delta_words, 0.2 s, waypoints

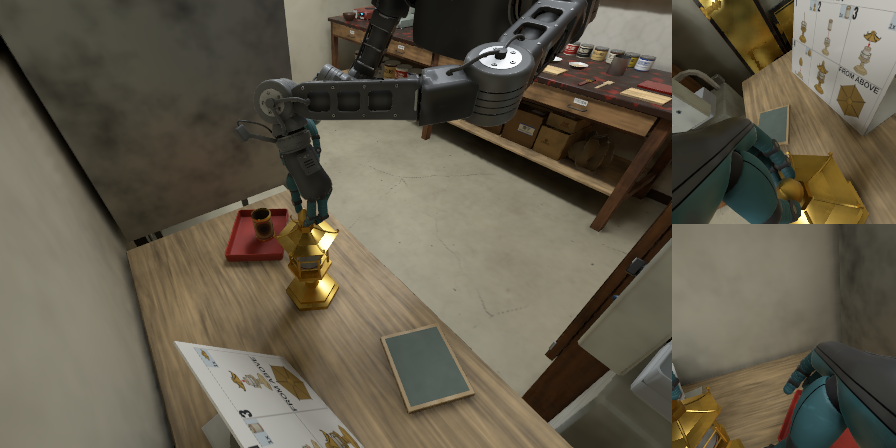R -98 424 725, 9 71 -70, -99 1 -13, 42, tips 15 8 124, 15 85 126, 7 44 74, -10 40 66. L -73 433 520, -13 98 15, -65 -20 73, 21, tips 15 -29 125, 24 -65 126, 5 -64 125, -10 -43 56. Camera 690, -1 66 75, 100 2 0

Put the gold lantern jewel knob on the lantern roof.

R right 0 open 1t500500500i500500500m500500500r500500500 L left 2 near 1 cw 27 close 15t501488497i499509498m501505498r499500500
